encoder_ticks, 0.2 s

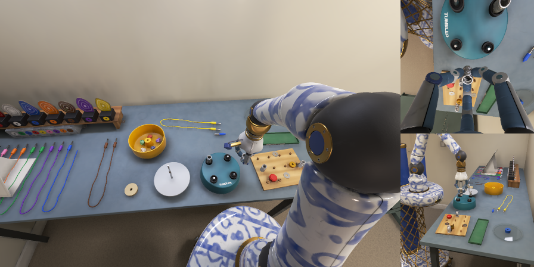R joints -35 13 -18 125 6 43 8, 396 117 156, 0 1 -100, 100 9 0, 16, tips 0 -16 147, 15 9 146, -14 8 147. Torso joints 585. Base. Head 19 52. Camera 11 175 752, 58 20 -79, 32 -95 0
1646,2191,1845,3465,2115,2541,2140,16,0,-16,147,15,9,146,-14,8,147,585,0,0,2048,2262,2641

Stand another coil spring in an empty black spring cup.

1572,2148,1875,3500,2092,2549,2259,2,0,-8,143,6,3,142,-4,2,142,585,0,0,2048,2261,2641
